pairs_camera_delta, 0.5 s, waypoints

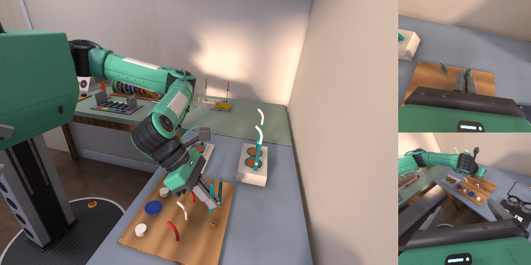R -320 25 332, 70 25 67, 52 46 -72, 110. L 31 160 487, 62 76 19, -29 45 -84, 5. Base. Camera 456, 2 -88 -48

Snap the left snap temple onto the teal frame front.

R: position x=+0 y=+0 z=+0 rotation rx=-0.1 ry=+0.0 rz=+0.1 | L: position x=-24 y=-109 z=+116 rotation rx=-0.1 ry=-0.4 rz=-0.3 grip=-5 | base forward=+0 left=+0 turn_left=+0.0
